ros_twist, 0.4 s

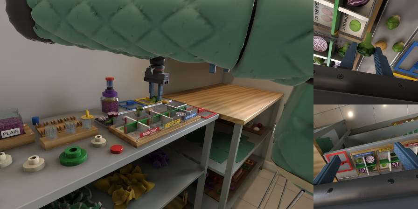R 410 -61 1109, 0 0 -100, 0 100 0, 110. L 688 -15 944, 0 0 -100, 99 13 0, 35. Base. Camera 112 603 1164, 65 -71 -29, -72 -69 6

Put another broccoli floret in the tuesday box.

right_twist: {linear: {x: 0.000, y: 0.000, z: 0.000}, angular: {x: 0.00, y: 0.00, z: 0.00}}
right_gripper: {position: 0.110}
left_twist: {linear: {x: -0.190, y: 0.112, z: -0.001}, angular: {x: 0.00, y: 0.00, z: -0.22}}
left_gripper: {position: 0.033}
cmd_vel: {linear: {x: 0.000, y: 0.000}, angular: {z: 0.000}}
